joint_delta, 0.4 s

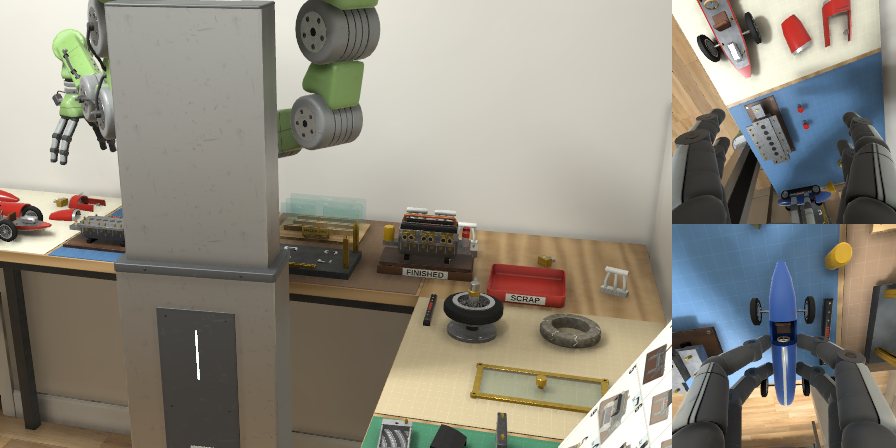R joints -51 11 48 38 140 119 -68, 399 193 89, 0 0 -100, -19 -98 0, 22, tips 18 -19 146, 18 19 146, -18 19 146, -18 -19 146. L joints 38 11 67 31 127 139 -117, 481 507 208, 0 -1 -100, 90 -44 0, 126, tips 18 74 147, 18 -74 147, -18 -74 147, -18 74 147. Torso joints 781. Base. Camera -1383 -445 733, 93 16 -34, 17 -99 0

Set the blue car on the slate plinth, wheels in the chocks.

R520424669514385685447485t500522490i500469484m500469484r500531485 L500499501501500500500500 B500500500
